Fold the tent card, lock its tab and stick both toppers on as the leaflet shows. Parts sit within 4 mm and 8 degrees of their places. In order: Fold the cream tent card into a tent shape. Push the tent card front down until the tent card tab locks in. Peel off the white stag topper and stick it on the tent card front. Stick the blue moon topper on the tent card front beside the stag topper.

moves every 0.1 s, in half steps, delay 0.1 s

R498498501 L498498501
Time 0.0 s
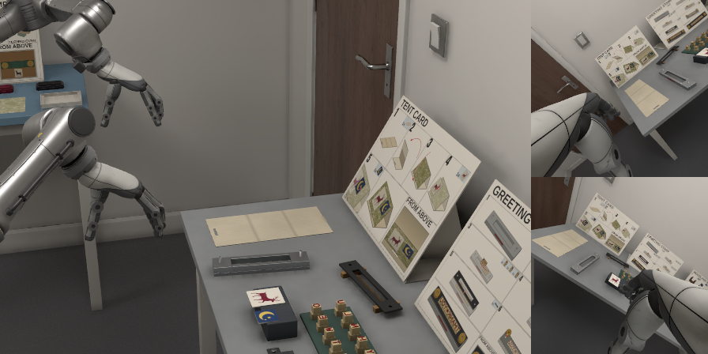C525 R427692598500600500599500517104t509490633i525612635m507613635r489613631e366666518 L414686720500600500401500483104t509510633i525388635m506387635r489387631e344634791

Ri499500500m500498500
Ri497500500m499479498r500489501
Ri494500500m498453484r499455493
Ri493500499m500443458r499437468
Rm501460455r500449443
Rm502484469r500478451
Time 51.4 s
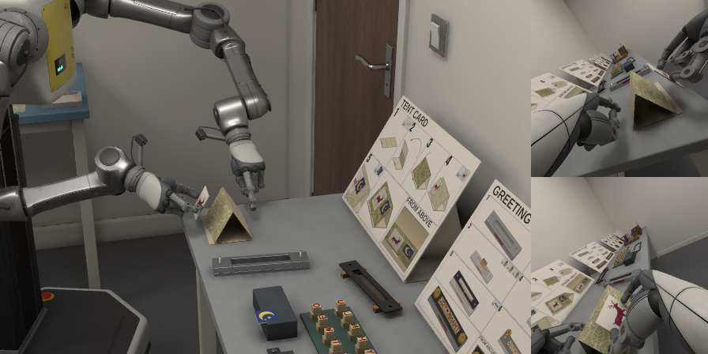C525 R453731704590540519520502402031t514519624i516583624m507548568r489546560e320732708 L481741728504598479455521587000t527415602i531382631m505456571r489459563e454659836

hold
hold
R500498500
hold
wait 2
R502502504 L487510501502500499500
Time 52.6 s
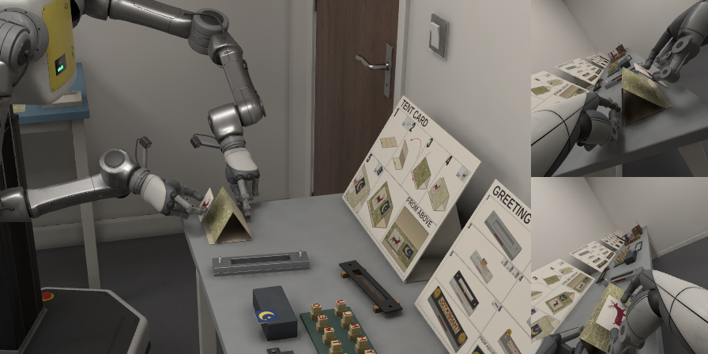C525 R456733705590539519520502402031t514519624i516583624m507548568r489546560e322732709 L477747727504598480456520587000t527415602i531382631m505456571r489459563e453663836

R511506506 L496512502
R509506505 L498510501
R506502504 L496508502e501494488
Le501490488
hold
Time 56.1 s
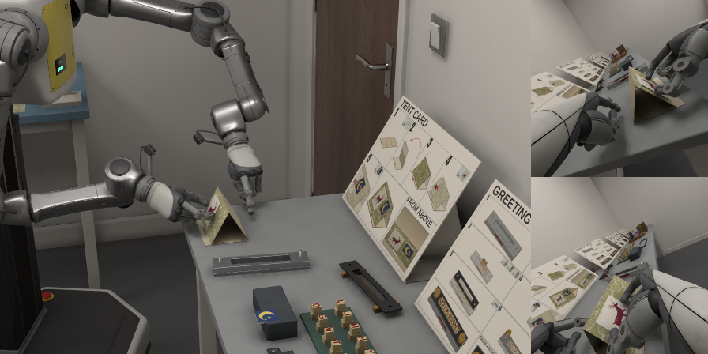C525 R460737706590538523524500403030t514519624i516583624m507548568r489546560e324732707 L479744728504598480456520587000t527415602i531382631m505456571r489459563e454657834

R496496500t500499501i500501501 L502478504
R493496499 L501476502
R488492499t500499502i500502502m500500501r500500501e495498489 L502470504
R479488498t499498501i500503502m500499506r500498505 L502468504
R470482496i500502502r500499506 L502466504
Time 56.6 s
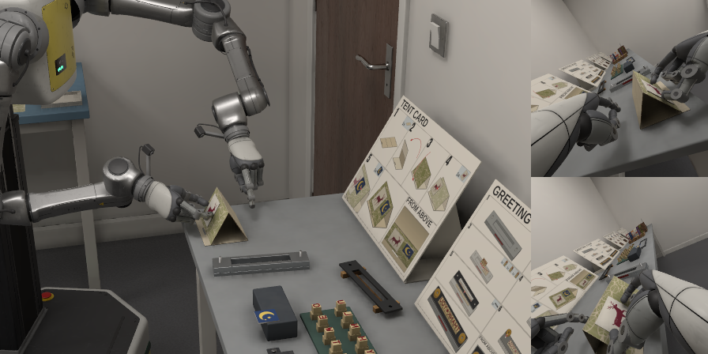C525 R458736705590538523524500403032t514518625i516584626m507548568r489546560e323732707 L480739728504598480456520587000t527415602i531382631m505456571r489459563e455653835

R461478491t500498501m500500507r500499506 L501464502
R451470489m500500506r500499506 L499464503
R449470490t500499500m500500505e458484484 L499466503
R467480495m500500503r500499503 L498478501
Rm500500502
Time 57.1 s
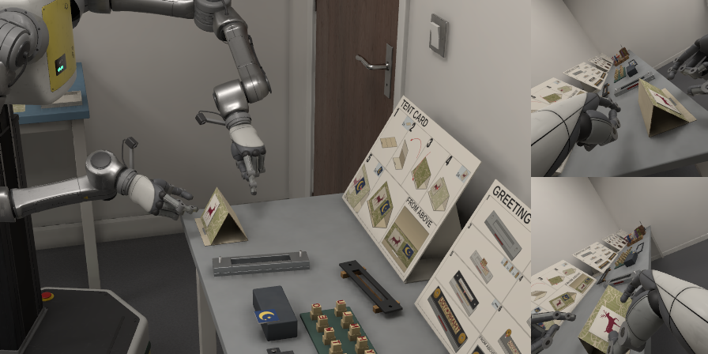C525 R448730703590538522524501403035t514515627i516586628m507547578r489544570e313729704 L481730728505598480456520587000t527415602i531382631m505456571r489459563e456646836

R498498501
hold
R502496495499500503500t500501498i500499498
R517490460497500512500t501505496i500495496 L495496498
R535484421494500525500e566492407 L497494493
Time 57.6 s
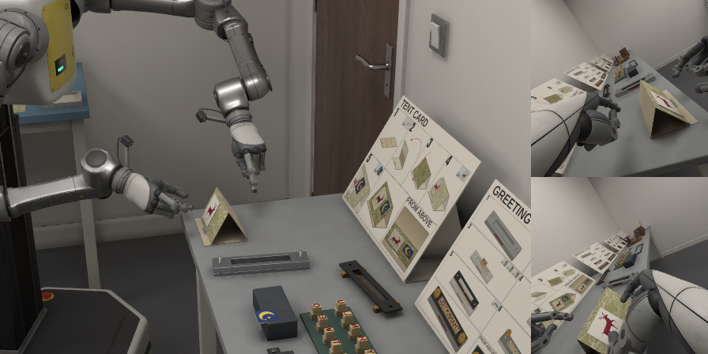C525 R447729702589539523524501403035t514515626i516586627m507547580r489543571e312728703 L481730728504598480456520587000t527415602i531382631m505456571r489459563e456646836

R543482402492500530500i501496498e581480382 L498494490
R546480398492502532500i500496500e586470384 L498492490
R544480399492502532500t500501500i500496500e586464393 L496492491
R544478399491502533500t500502500e586456400 L496490491500498500500
R544478399491502533500t500503500i500499500e585450407 L494492492
